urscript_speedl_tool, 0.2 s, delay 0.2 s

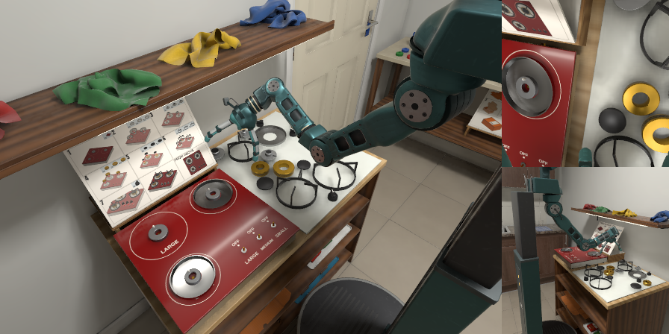R -99 657 858, -40 92 -3, 86 38 34, 148, tips 0 -103 140, 88 51 141, -88 51 141. Base. Camera 834, -4 67 74, 100 6 0

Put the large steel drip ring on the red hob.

speedl(in_tool([0.191, 0.082, -0.032, 0.30, 0.24, 0.52]), a=5)
rq_move(0)
set_thumb([0.000, 0.000, 0.000])
set_index([0.000, 0.000, 0.000])
set_middle([0.000, 0.000, 0.000])
set_base([0.000, 0.000, 0.00])
